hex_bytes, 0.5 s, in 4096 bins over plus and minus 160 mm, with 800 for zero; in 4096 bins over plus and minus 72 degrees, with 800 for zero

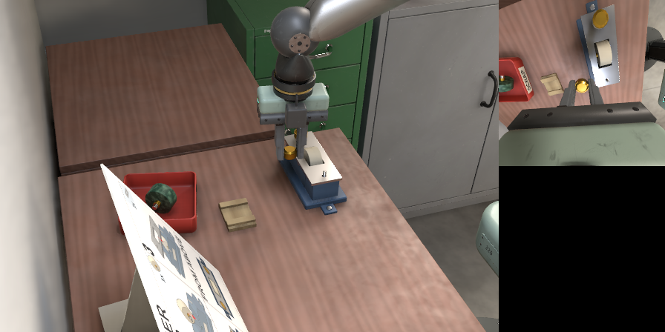R 69 671 904, 0 100 0, 99 0 11, 23. Camera 774, 0 61 79, 100 0 0

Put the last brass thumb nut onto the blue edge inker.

746A7683B7F6800249E11
